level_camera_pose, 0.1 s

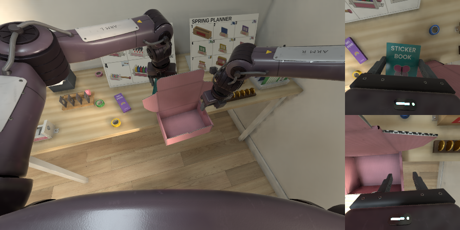R 164 517 392, -8 97 22, 94 0 34, 56. L -42 477 493, 1 97 23, 100 0 -6, 89. Base. Head 0 56. Camera 638, 0 83 55, 100 0 0
R541629348492597522594500534056 L489619373501597523600500494089 B500500500 E500500

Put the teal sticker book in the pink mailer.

R539630349492597523595500533056 L490619373501597524600500494081 E501500
